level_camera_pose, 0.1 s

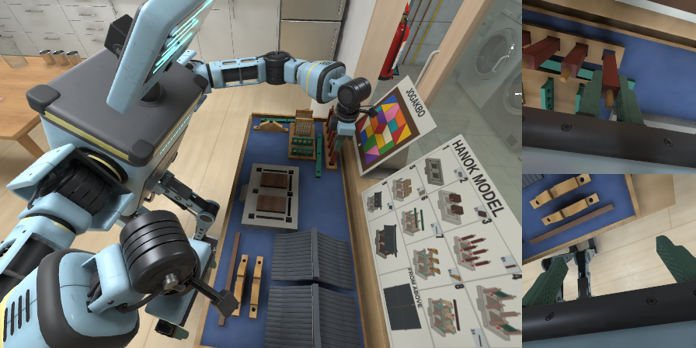R -121 476 112, 0 100 0, -28 0 -96, 110. L 267 584 625, 0 100 0, -12 0 -99, 17. Base. Camera 1506, -1 76 65, 100 1 0
R470619278500600500472500404110 L567646406500600500488500401017 B500500500

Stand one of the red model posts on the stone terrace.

L562640402500600500488500401000
